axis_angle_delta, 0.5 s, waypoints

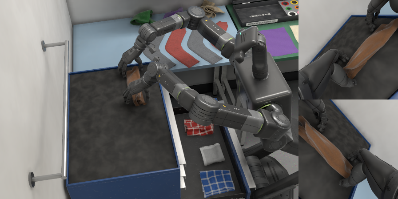R 599 -297 983, 0 0 -100, 97 26 0, 78, tips 15 0 124, 21 93 126, 4 93 125, -12 94 122, -28 95 107. L 591 -104 983, 0 0 -100, -97 25 0, 74, tips 15 -2 124, 21 -91 125, 4 -91 126, -13 -92 122, -27 -93 108. Base. Camera 631 1178 2286, -5 -70 -72, -99 13 -6

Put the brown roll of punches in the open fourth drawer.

right position: -0.1 0.0 -1.1; thumb: 0.0 0.0 0.0; index: 0.0 0.0 0.0; middle: 0.0 0.0 0.0; ring: 0.0 0.0 0.0; little: 0.1 0.0 0.0
left position: 0.0 -0.1 -1.2; gripper: 7.5; thumb: 0.0 0.0 0.0; index: 0.0 0.0 0.0; middle: 0.0 0.0 0.0; ring: 0.0 0.0 0.0; little: 0.0 0.0 0.0
base: 0.0 0.1 0.0
